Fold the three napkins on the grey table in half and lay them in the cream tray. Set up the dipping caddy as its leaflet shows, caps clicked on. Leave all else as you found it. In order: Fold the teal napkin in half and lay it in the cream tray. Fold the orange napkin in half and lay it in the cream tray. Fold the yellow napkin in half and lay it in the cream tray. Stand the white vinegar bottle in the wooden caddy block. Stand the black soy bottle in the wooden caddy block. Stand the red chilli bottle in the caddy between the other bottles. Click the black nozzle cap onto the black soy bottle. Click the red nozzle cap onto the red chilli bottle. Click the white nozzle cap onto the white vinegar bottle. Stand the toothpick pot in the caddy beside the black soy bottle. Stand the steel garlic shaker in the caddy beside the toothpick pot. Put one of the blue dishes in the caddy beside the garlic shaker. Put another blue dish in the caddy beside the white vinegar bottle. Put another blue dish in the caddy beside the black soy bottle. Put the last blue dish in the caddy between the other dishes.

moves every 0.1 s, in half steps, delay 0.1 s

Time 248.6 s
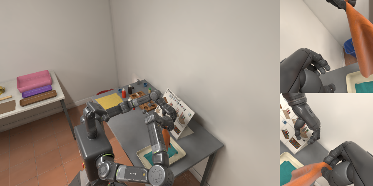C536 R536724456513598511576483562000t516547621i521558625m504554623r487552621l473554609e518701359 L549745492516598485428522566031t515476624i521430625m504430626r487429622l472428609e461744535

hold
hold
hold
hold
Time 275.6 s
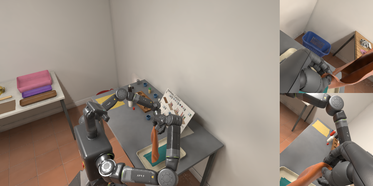C536 R522727460490598518452480585000t515547621i521557625m504554624r487552621l473554609e529723368 L528765484455544422411483542000t515456622i522445625m504445623r488448622l472445609e455714538

R492508492498540498500 L516486509513504483500
R492510492498538500500 L516486509513504483500e505500495
R492510493498538500500 L518486508511504485500e505508497
R494510493498540498500 L518486508511504485500e505508497
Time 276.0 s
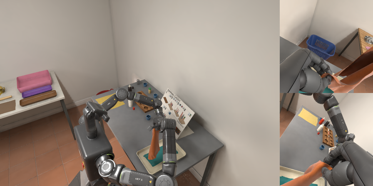C536 R521729458495598518476481595000t515547621i521557625m504554624r487552621l473554609e526721360 L532764486458555428411489543000t515455622i522445625m504445623r488448622l472445609e457713536

R494508493498540498500 L518486506513504485500e505500493
R492508492498540498500 L515486505513504485500e503498493
R492510492498538500500 L515486503513504485500e505498493
R492510493498538500500 L517486504511504483500e503500493
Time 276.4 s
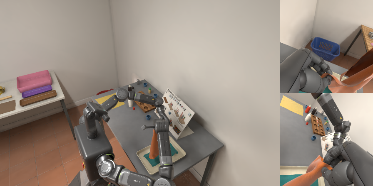C536 R521731456500599517502483599000t515547621i521557625m504554624r487552621l473554609e523720354 L536762487462565434411494545000t515455622i522445625m504445623r488448622l472445609e457713535

R493510495496540501500 L517486504511504483500e507500492
R493510495496540499500 L517488502511504485500e503502493
R491508496496540499500 L515486501513504485500e507498492
R491510496498538500500 L514488499513504485500
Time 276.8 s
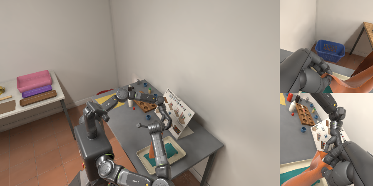C536 R520734455505599514531486594000t515547621i521557625m504554624r487552621l473554609e521716352 L540760488468574441412500548000t515455622i522445625m504445623r488448622l472445609e459713533

R493510495498540500500 L516484499513502483500
R493510495498540500500 L516484499511502483500
R491510496496540501500e499472515 L516486499511504485500
R491508498496538501500 L516488499513504485500
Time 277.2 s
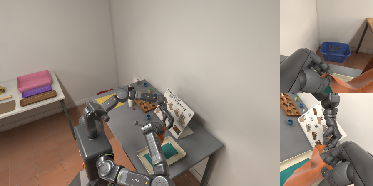C536 R520736454507599511552487584000t516547621i521557625m504554624r487552621l473554609e521714353 L544758488475581447413505549000t515455622i522445625m504445623r488448622l472445609e459711532

R493508497496538501500 L516486497513504485500
R491510498498538502500 L515486495513504485500
R491510498498540502500 L515486495513504485500
R491510498498540502500 L515486493513504483500
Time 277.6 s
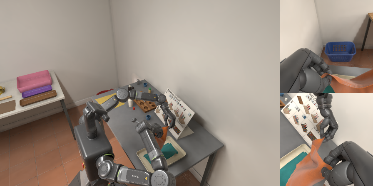C536 R519738453508599508572489568000t516547621i521557625m504554624r487552621l473554609e521708357 L548756487481587455415509553000t515455622i522445625m504445623r488448622l472445609e460709529

R491510498496540501500 L515486493511504483500
R491510498498540500500 L515486493511504485500
R491508498498538502500e496470540 L514486491511504485500
R491510498498538502500 L514486489513504485500
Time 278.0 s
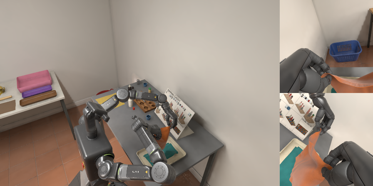C536 R517741452508600504589491544000t516547621i521557625m504554624r487552621l473554609e521702366 L552753486490593463418514556000t515455622i522445625m504445623r488448622l472445609e461707526

R491508498498540502500 L516486488513504483500
R492510500498540502500 L516486488513504483500
R492510500498540502500e491468543 L516486488511504483500
R492510500498538502500e481458537 L513486487511504485500
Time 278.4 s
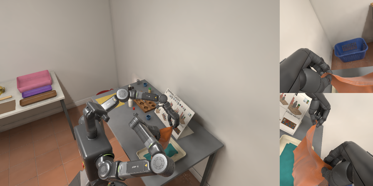C536 R516743452507600502597493522000t516547621i521557625m504554624r487552621l473554609e521699372 L555752484499596470421517559000t515455622i522445625m504445623r488448622l472445609e462705524

R492508500498538502500e475450534 L513486485511504485500
R492506500498536502500e474454532 L511486485511504485500
R492506500498532502500e474456530 L512488487512502487500
R492506500500528502500e475462524 L510490490510502488500
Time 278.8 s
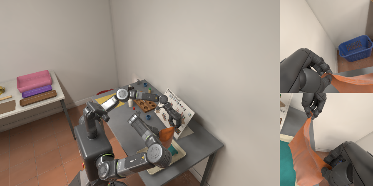C536 R515745451505600500600495498000t516547621i521557625m504554624r487552621l473554609e517690379 L559749481507597477425520563000t515455622i522445625m504445623r488448622l472445609e462704522

R494506499500526502500e480472523 L510490488508502490500
R494504499500522502500 L508492490506502490500
R494502501500520500500e486482519 L506492490507502492500
R494502501500516500500e483480516 L503494495505502493500
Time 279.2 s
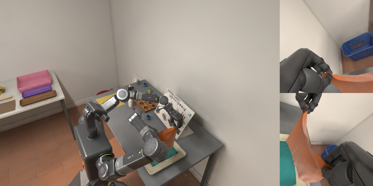C536 R514747451504600500598496481000t516547621i521557625m504554624r487552621l473554609e513684383 L561748480513598482427522565000t515455622i522445625m504445623r488448622l472445609e463702520

R496502501500512500500e482480512 L501494496503502495500
R496500501500508500500 L500494498503500497500
L499496496502500498500
R498498498500502500500
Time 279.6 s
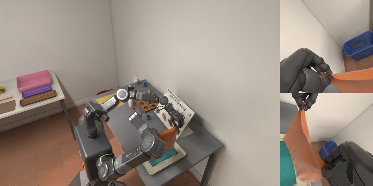C536 R514747452504600499596496474000t516547621i521557625m504554624r487552621l473554609e511681386 L562747479516598485428522566000t515455622i522445625m504445623r488448622l472445609e463702519

hold
hold
R496498501
hold
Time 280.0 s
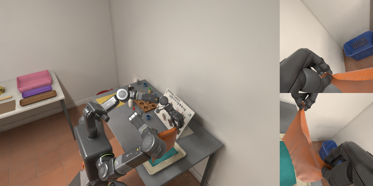C536 R514747451504600499596496473000t516547621i521557625m504554624r487552621l473554609e510681386 L562748478517597485428523566000t515455622i522445625m504445623r488448622l472445609e463701519

hold
hold
R497498503 L497496503
hold
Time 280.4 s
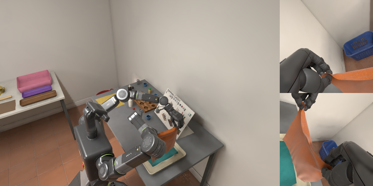C536 R514747451504600499596496473000t516547621i521557625m504554624r487552621l473554609e510681386 L562748478517597485428523566000t515455622i522445625m504445623r488448622l472445609e463701519

hold
hold
hold
hold
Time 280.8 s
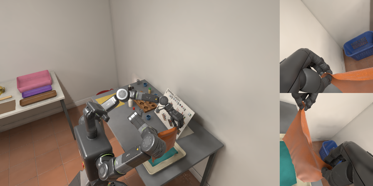C536 R514747452504600499596496473000t516547621i521557625m504554624r487552621l473554609e510681386 L562747479517597485428523566000t515455622i522445625m504445623r488448622l472445609e462701519

hold
R498498500 L500498498
R500498498 L503498497
R501500496 L506500490
R503500493 L507500486
R504502491 L508502480
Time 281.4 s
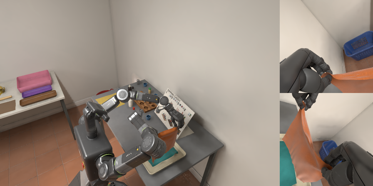C536 R514747451504600499596496473000t516547621i521557625m504554624r487552621l473554609e511681386 L563747478517597485428523566000t515455622i522445625m504445623r488448622l472445609e463702518

R505504487 L509504477
R505510485 L512510473e517520482
R507514484 L514514472e521528483
R508520482 L514520472e524536487
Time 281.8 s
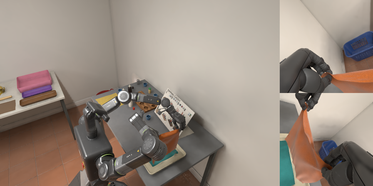C536 R516749449504600499596496473000t516547621i521557625m504554624r487552621l473554609e512683383 L566749473517597485428523566000t515455622i522445625m504445623r488448622l472445609e467706514

R508526482 L514526472e520538487
R505534485 L510532479e517534492
R502538491 L504536489e513532501
R495538503 L493536508e499528523
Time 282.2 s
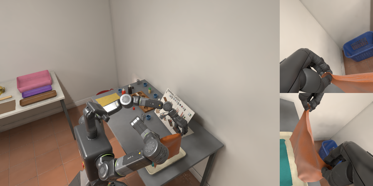C536 R518754446504600499596496473000t516547621i521557625m504554624r487552621l473554609e513685381 L568754468516597485428522566000t515455622i522445625m504445623r488448622l472445609e469711512

R488536513 L484536522e494524536
R486532521 L480532531e489524543
R485526524 L478526531e487518542
R484526522 L478526531
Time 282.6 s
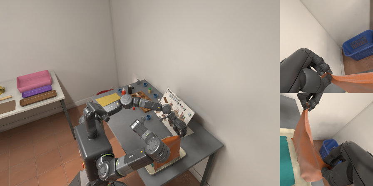C536 R517761447504600499596496473000t516547621i521557625m504554624r487552621l473554609e515687386 L567761471517597484428523566000t515455622i522445625m504445623r488448622l472445609e469715518

R484524522 L480524529
R484528522 L480528529
R485526524 L482528529
R485528524 L480528529
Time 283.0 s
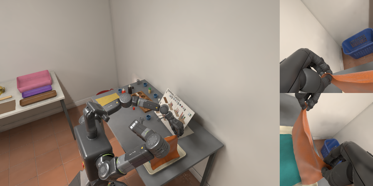C536 R514767452504600499596496473000t516547621i521557625m504554624r487552621l473554609e517689393 L564767477517597484428523566000t515455622i522445625m504445623r488448622l472445609e466718525

R483528524 L481528527
R483528524 L482526529
R483528524 L481528527
R485528524e497510542 L481528527
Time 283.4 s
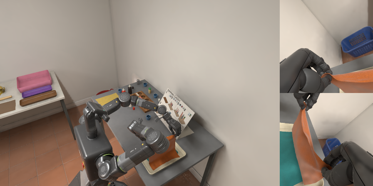C536 R512773456504600499596496473000t516547621i521557625m504554624r487552621l473554609e517691401 L561773482517597484428523566000t515455622i522445625m504445623r488448622l472445609e463720530

R484528522 L481528527
R485526524 L481526527
R483528524 L481528527
R483528524 L483528526
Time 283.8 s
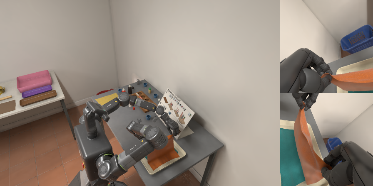C536 R509778461504600499596496473000t516547621i521557625m504554624r487552621l473554609e517693409 L557779488517597484428523566000t515455622i522445625m504445623r488448622l472445609e460723535

R483528524 L483526526
R483526524 L483526524
R483526524 L481526525
R485524524 L483524524
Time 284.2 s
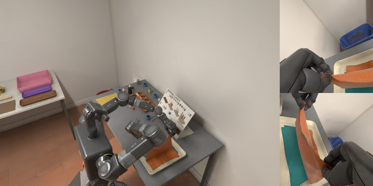C536 R506784466504600499596496473000t516547621i521557625m504554624r487552621l473554609e516697417 L555784493517597484428523566000t515455622i522445625m504445623r488448622l472445609e458726539

R484522522 L485522524
R486520519 L486520519
R489516515 L487516515
R490514512 L490512512
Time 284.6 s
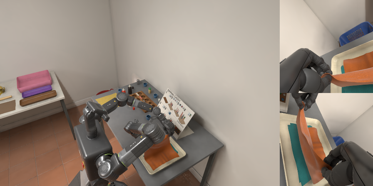C536 R503790471504600499596496473000t516547621i521557625m504554624r487552621l473554609e515702425 L551790499517597484428523566000t515455622i522445625m504445623r488448622l472445609e455730543

R492510510 L493508508
R495506505 L495506505
R497502503 L497502503
hold
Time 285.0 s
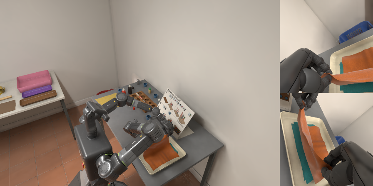C536 R502792473504600499596496473000t516547621i521557625m504554624r487552621l473554609e514703427 L550792501517597485428523566000t515455622i522445625m504445623r488448622l472445609e454731544

hold
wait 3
R501498496 L499498496
hold
hold
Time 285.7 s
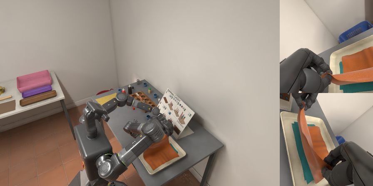C536 R502792473504600499596496473000t516547621i521557625m504554624r487552621l473554609e514703427 L550792501517597484428523566000t515455622i522445625m504445623r488448622l472445609e454731544

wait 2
R501498496 L501498496
R502498491 L502498491
R505500487 L505498487
R508500482 L508498482
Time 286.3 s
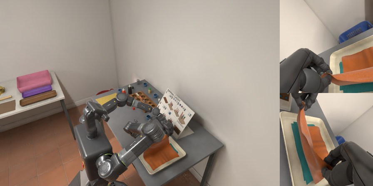C536 R503792473504600499596496473000t516547621i521557625m504554624r487552621l473554609e515703427 L551792500516597484428523566000t515455622i522445625m504445623r488448622l472445609e454731543

R511502475 L511500477
R512502471e519506473 L514502472
R514504468e528520467 L516504470
R515506468 L517506467
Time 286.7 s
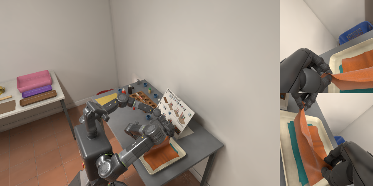C536 R505792469504600499596496473000t516547621i521557625m504554624r487552621l473554609e517703423 L553792496516597484428523566000t515455622i522445625m504445623r488448622l472445609e457731541

R515508468 L515508468
R516508470 L515508468
R514510470e522520469 L514508470
R512512471e527534465 L514512470
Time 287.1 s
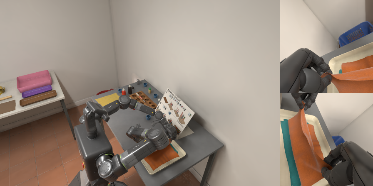C536 R508794463504600499596496473000t516547621i521557625m504554624r487552621l473554609e521706417 L556794490516597484428523566000t515455622i522445625m504445623r488448622l472445609e461732536

R512516469 L514516470
R512520469 L515520468
R512520471 L516520470
R512524471 L514522470
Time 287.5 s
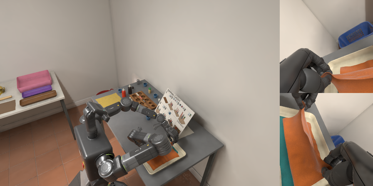C536 R511797457504600499596496473000t516547621i521557625m504554624r487552621l473554609e525711411 L559797484516597484428522566000t515455622i522445625m504445623r488448622l472445609e464735531

R510524473 L512524473
R510526473 L513524475
R509526476 L513528475
R509530474 L511530475
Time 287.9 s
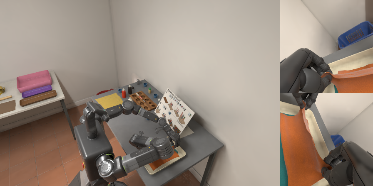C536 R513803451504600499596496473000t516547621i521557625m504554624r487552621l473554609e527715406 L563803478516597485428523566000t515455622i522445625m504445623r488448622l472445609e468740525

R509532477 L511530477
R508532480e517544474 L510530479
R507528484e515542476 L507526484
R503524487e511532483 L503524487
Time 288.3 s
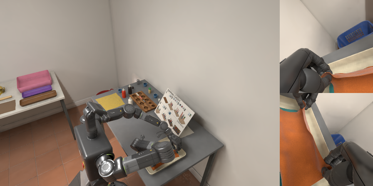C536 R515809447504600499596496473000t516547621i521557625m504554624r487552621l473554609e529719404 L565809474516597485428523566000t515455622i522445625m504445623r488448622l472445609e470744520

R503516493500500500500e506522490 L502516491e503526485
R499508496e506520489 L501508496e501522487
R498504498e504516491 Le501516494
L498500500
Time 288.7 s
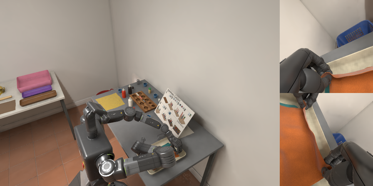C536 R516813445503600499596497473000t516547621i521557625m504554624r487552621l473554609e530725401 L566813472516597485428522566000t515455622i522445625m504445623r488448622l472445609e471748518

hold
hold
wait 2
R497496503 L497496505
hold
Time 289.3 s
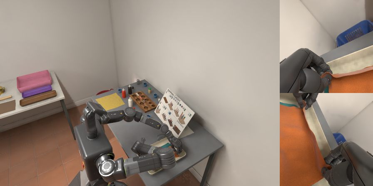C536 R516813445503600499596497473000t516547621i521557625m504554624r487552621l473554609e531726400 L566813472516597485428523566000t515455622i522445625m504445623r488448622l472445609e471749518

hold
hold
hold
R498500500
Rt500502500i500493498m500501501r500502500l499502500 L498498500t501496499i499505498m500500501r500498500l500499500
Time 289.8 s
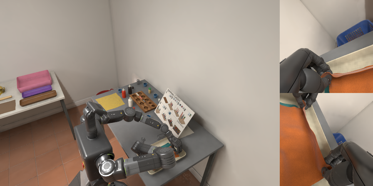C536 R516813446503600499596496473000t516547621i521557625m504554624r487552621l473554609e531726401 L566813473516597485428523566000t515455622i522445625m504445623r488448622l472445609e471749518

Rt500493502i500499499m500504501r500506500l499506500 Lt500505501i499499499m500497501r500494500l500495500
R496498501t499488503i500502500m500506501r500509500l499508500 Lt500511503i499496501m500495502r500492500l500494500
Rt499487503i500503500m500506501 Lt500512502i500495500r500493500l500493500
Rm500503501l501504500 Lt500509502i500496501
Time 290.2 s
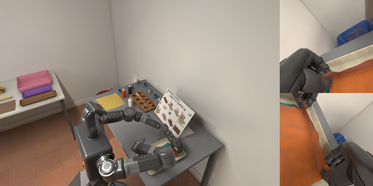C536 R516813446503600499596497473004t515538623i521558625m504558625r487559621l472561609e531726401 L566813473516597485428523566005t515462623i521442625m504441625r488442622l472440609e471749518

Rt500497501 Lt500503501
Rt500497500i500503500m500503500r500503500l501503500 Lt500503500i500498500m500497500r500497500l500497500
L498498498i500498500e500510498
R500498498 Lt500501500m500498500e500512498
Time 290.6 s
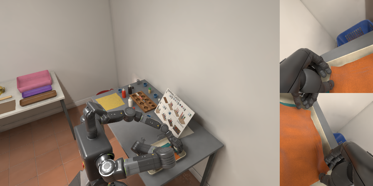C536 R516813446503600499596497473014t515532624i521562625m504562625r487562621l473564609e531726401 L566813473517597485428523566015t515468624i521439625m504438625r488438622l472436609e471749518

R501496496l500501500 L500498498t500501500m500499500
R503496493 L501496496i500499500
R503494493 L502494489e502508491
R502494491 L502492489e502510491
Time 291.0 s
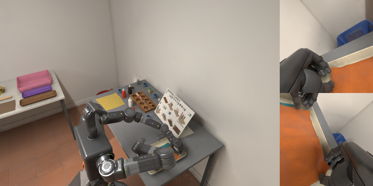C536 R516813445503600499596497473017t515531624i521563625m504563625r487564621l473566609e531726400 L567813472516597485428523566017t515469624i521437625m504437625r488437622l472435609e471750517

R504490491 L502490489e502508491
R504486491t500498500i500501500m500501500r500501500l500501500 L503484493t500501500i500499500m500499500r500499500l500498500e504500491
R502480491 L503478493e503496493
R499472496t500497500i500503500m500503500r500503500l500503500 L499470496t500503500i500498500m500497500r500497500l500497500e502492502
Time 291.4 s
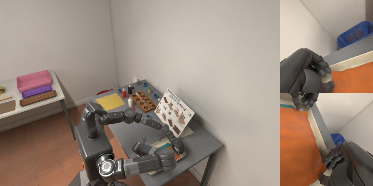C536 R518811443503600499596497473019t515530624i521564625m504564625r487564621l473566609e531724396 L568811470516597484428523566019t515470624i521436625m504436625r488436622l472433609e471751516

R498456502 L493456497i500498500e497484515
R498442509t500497500i500503500m500503500r500503500l500503500 L488442503i500498500e493470526
R496426517t500496500i500504500m500504500r500504500l500504500 L479426509t500504500i500496500m500496500r500496500l500496500e486454540
R491416526t501497500i500503500m500503500r500503500l500503500 L473414518t500502500i500498500m500498500r500498500l500498500
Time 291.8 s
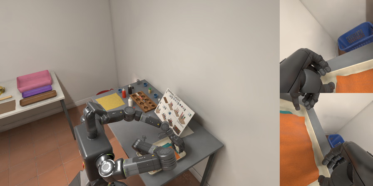C536 R518803443503600499596497473025t514527624i521567625m504567625r487567621l473569609e530719395 L567803470517597485428523566024t515473624i521434625m504434625r488433622l472431609e471748518

R486414538t501496500i500504500m500504500r500504500l500504500 L467412528t500505500i500495500m500496500r500495500l500495500
R481420545 L465420534t500503500
R482438541t500498500e483462526 L468438532
R486456530 L475454524
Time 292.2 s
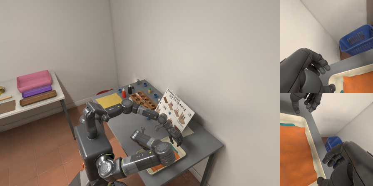C536 R516787451504600499596496473033t515523624i521571625m504571625r487572621l473574609e527710396 L561787475517597485428523566033t515477624i521429625m504429625r488428622l472426609e466737528

R491476516 L487474513
hold
hold
R500498498
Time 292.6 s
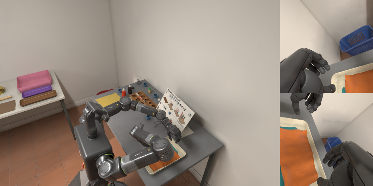C536 R514783454503600499596497473033t515522624i521571625m504571625r487572621l473574609e526706399 L559783478517597484428523566033t515477624i521428625m504429625r488428622l472426609e464733532

L496498499502500500500
hold
hold
hold
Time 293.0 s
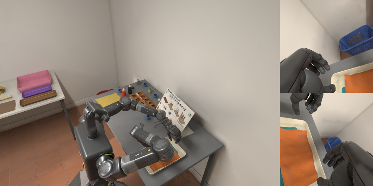C536 R514783453503600499596497473033t515522624i521571625m504571625r487572621l473574609e526706399 L559783477517597485428522566033t515477624i521428625m504429625r488428622l472426609e464733532

R500498498500498500500
R501498496500496500500
R505498493500490500500
R508498490500486500500 L498496498
R512498487500480500500 L497496497498500498500
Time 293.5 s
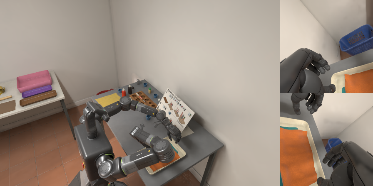C536 R516783452503600499598497478033t515522624i521571625m504571625r487572621l473574609e526706396 L559783478517597485428522566033t515477624i521428625m504429625r488428622l472426609e464733532

R515496482500476500500t500499500i500501500r500501500l500501500 L497494495495500497500
R518496482500470500500 L496492491490500494500
R522498479500468500500m500501500 L493486487487502488500t500501500m500499500
R526498478500468500500 L490482484484502485500
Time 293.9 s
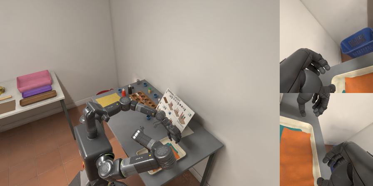C536 R519783449503600500600497494035t515522624i521572625m504571625r487573621l473574609e527707388 L559782476519596481429527565034t515477624i521428625m504429625r488428622l472426609e463733533

R528498477500468500500t500499500l500501500e495506421 L488478484480500482500
R528498479500466500500 L488472484475496479500
R529498481500466500500i500501500m500501500r500501500 L485466489472494473500i500499500m500499500r500499500l501499500
R529498483500468500500 L485460495469490472500
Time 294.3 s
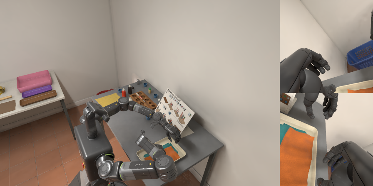C536 R525783445503600500598497519036t515521624i521572625m504573625r487573621l473575609e525709370 L557776472534588466434548558035t515478624i521428625m504428626r488428622l472426609e458739540

R530496487500468500500t500499500i500501500l500501500 L486458503469486472500t500501500l500499500
R528498490500468500500 L487456513472480473500
R527498494500468500500t500499500i500501500m500501500r500501500 L487458523472478475500r500499500l500499500
R526498496500468500500e485512452 L488460531475476479500
